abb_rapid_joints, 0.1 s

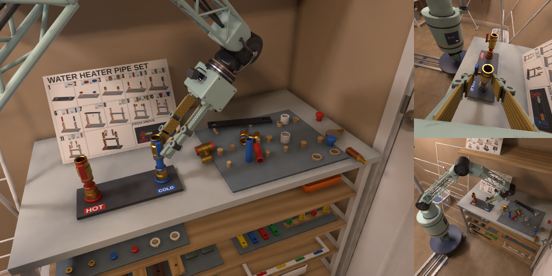R joints 16 49 81 18 92 19, 721 -95 147, -54 47 -70, 66 75 0, 53. Torso joints 11. Base. Camera 137 -496 623, 75 35 -55, 40 -92 -4
MoveAbsJ [16.2,48.9,81.1,17.6,92.4,18.6], vmax, fine, tool0;
g_MoveTo 53.4;
Set_torso [11.2];
Set_base [0.0,0.0,0.0];

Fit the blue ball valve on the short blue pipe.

MoveAbsJ [16.2,49.3,81.2,17.6,92.0,18.5], vmax, fine, tool0;
g_MoveTo 41.3;
Set_base [-0.1,0.0,0.0];
